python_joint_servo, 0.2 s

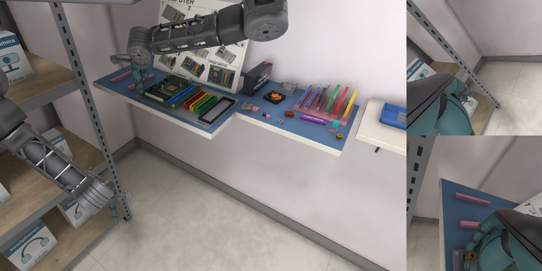R joints 44 17 -96 94 7 -59 71, 391 81 916, 0 0 -100, 88 48 0, 10, tips 16 34 124, 24 59 125, 6 59 125, -10 40 66. L joints -9 7 -83 44 -47 -63 145, 75 111 632, -1 0 -100, -88 -48 1, 96, tips 15 12 123, 21 -106 124, 4 -106 125, -13 -107 122. Torso joints 577. Camera -372 -267 1364, 76 11 -64, 15 -99 0
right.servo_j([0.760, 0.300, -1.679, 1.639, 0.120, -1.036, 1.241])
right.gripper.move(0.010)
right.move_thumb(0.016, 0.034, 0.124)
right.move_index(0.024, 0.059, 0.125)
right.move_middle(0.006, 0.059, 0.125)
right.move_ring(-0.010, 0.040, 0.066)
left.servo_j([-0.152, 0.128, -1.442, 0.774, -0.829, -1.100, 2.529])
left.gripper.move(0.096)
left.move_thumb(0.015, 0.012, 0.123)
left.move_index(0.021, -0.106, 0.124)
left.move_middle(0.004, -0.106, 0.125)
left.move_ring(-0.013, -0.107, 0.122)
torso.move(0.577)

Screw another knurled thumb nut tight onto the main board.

right.servo_j([0.775, 0.317, -1.688, 1.642, 0.149, -0.974, 1.184])
right.gripper.move(0.000)
right.move_thumb(0.016, 0.038, 0.122)
right.move_index(0.024, 0.058, 0.124)
right.move_middle(0.006, 0.057, 0.125)
right.move_ring(-0.010, 0.040, 0.065)
left.servo_j([-0.153, 0.128, -1.443, 0.773, -0.830, -1.099, 2.531])
